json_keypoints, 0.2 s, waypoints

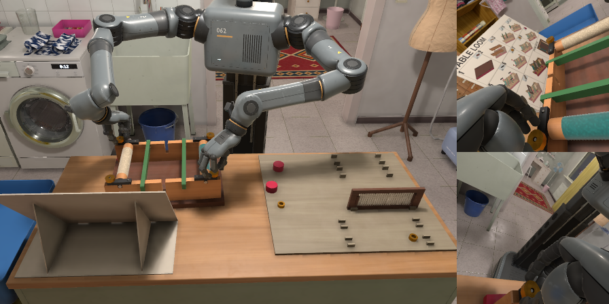R 500 -344 126, -5 1 -100, -96 27 5, 20, tips 17 29 123, 25 66 124, 6 66 124, -14 43 56. L 600 16 131, 2 -3 -100, -75 66 -4, 34, tips 17 -21 123, 26 -72 124, 6 -72 124, -13 -41 65. Base. Camera 1439 228 839, -79 -16 -60, -21 98 1
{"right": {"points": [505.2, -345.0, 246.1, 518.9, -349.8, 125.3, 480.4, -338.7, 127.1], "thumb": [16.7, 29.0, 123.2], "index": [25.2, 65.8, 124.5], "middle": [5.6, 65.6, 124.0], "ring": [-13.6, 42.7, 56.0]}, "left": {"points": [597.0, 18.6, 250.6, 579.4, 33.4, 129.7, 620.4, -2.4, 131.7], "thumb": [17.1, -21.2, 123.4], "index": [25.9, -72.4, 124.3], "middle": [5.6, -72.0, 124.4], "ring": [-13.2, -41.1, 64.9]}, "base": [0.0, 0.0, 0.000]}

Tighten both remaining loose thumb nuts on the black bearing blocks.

{"right": {"points": [505.3, -345.3, 246.3, 511.8, -347.9, 125.9, 487.8, -341.0, 127.0], "thumb": [17.9, 41.7, 119.8], "index": [24.3, 58.1, 122.5], "middle": [5.6, 59.0, 121.3], "ring": [-13.4, 42.3, 56.2]}, "left": {"points": [596.6, 16.3, 249.6, 574.8, 22.5, 128.6, 627.3, 7.6, 130.7], "thumb": [17.1, -21.4, 123.4], "index": [25.8, -72.5, 124.2], "middle": [5.6, -71.4, 124.4], "ring": [-13.3, -40.4, 66.7]}, "base": [-0.1, 0.0, 0.000]}
